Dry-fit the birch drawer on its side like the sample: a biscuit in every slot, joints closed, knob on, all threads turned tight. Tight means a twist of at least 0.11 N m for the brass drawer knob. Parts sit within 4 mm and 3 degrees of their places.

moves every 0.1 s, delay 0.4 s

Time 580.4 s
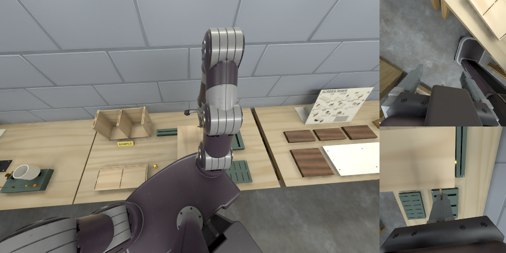C560 R517668348501600503477497597002e520543327 L384667201500600500583500556094e410547213 E466560

R428501516507469497500
R428500517507469497500
R429499518507470496500
R428499518507470495500
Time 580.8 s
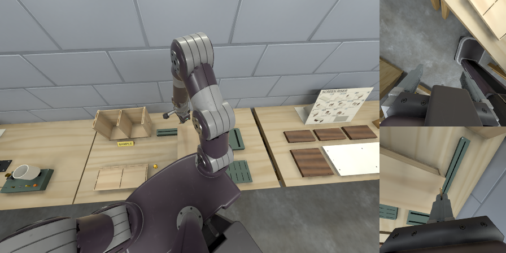C560 R487668355500599513438490578002e503546324 L384667201500600500583500556094e410547213 E466560

R429499518507470494500
R430499518507470494500
R433498517507472494500
R444499514507477495500
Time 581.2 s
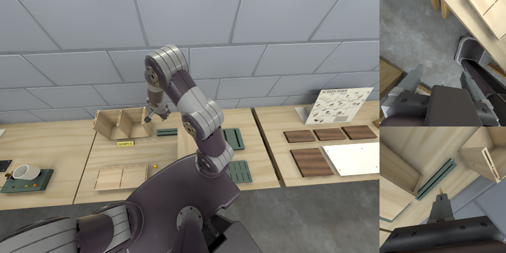C560 R458668362499598522410490543002e487552322 L384667201500600500583500556094e410547213 E466560

R459501510505482496500
R477509506503489498500
R491518503
R499525501501499500500
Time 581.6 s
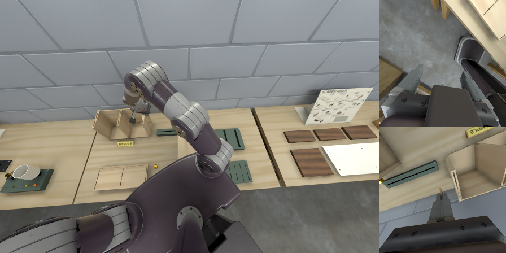C560 R430668370498595530400497504002e472562322 L384667201500600500583500556094e411547213 E466560

R501526500
R501517500
hold
hold
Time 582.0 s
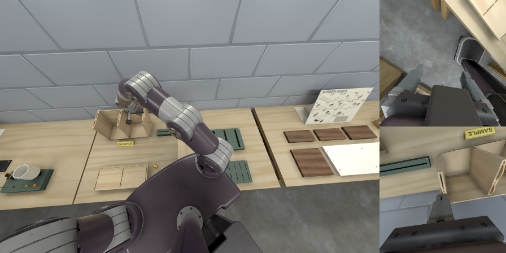C560 R421675372498594533400501491002e465573323 L384667201500600500583500556094e411547213 E466560

hold
hold
hold
R503499499
hold
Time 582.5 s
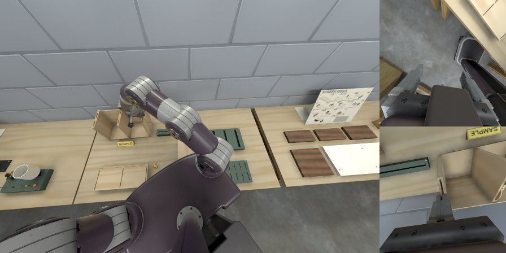C560 R421679372497594534400501491002e464576324 L384667201500600500583500556094e411547213 E466560

hold
R502499500
hold
hold
hold
